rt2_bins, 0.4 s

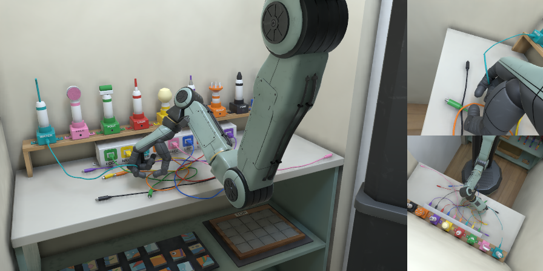R 541 -85 39, -14 20 -97, 82 57 0, 7, tips 23 38 129, 24 76 131, 8 53 90, -13 48 80. Base. Camera -130 632 533, 52 -78 -35, -84 -55 -2

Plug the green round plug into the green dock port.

0 115 144 113 128 128 128 239 128 128 128 128 128 128 128 128 128 128 128 128 128 128 128
